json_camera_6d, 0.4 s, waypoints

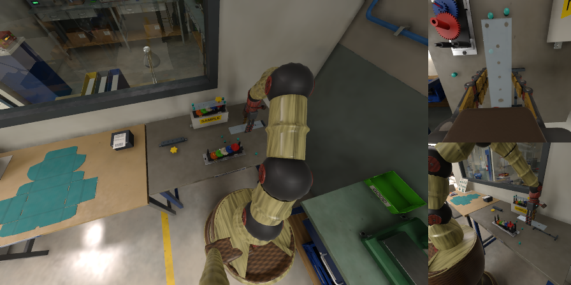R 225 -113 1000, 0 53 85, -27 -82 51, 57. Base. Camera 891, 0 -54 -84
{"arm": {"position": [0.225, -0.113, 1.000], "rotation": [-0.964, 0.227, -0.139, -0.266, -0.815, 0.514], "gripper": 0.057}, "base": [0.000, 0.000, 0.000]}

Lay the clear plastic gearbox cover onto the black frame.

{"arm": {"position": [0.115, -0.032, 0.907], "rotation": [-0.963, 0.224, -0.147, -0.268, -0.811, 0.521], "gripper": 0.047}, "base": [0.000, 0.000, 0.000]}
